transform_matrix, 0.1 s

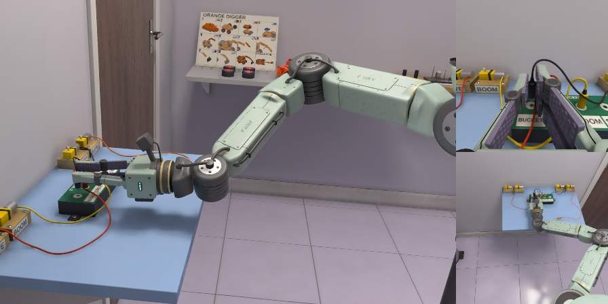R 937 34 77, 100 1 -6, 1 -100 2, 10. Camera 620 812 459, 5 -93 -37, -100 -8 6
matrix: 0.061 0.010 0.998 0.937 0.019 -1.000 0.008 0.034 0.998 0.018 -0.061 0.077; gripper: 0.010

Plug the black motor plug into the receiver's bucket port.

matrix: 0.062 0.008 0.998 0.937 0.018 -1.000 0.007 0.033 0.998 0.017 -0.062 0.076; gripper: 0.000
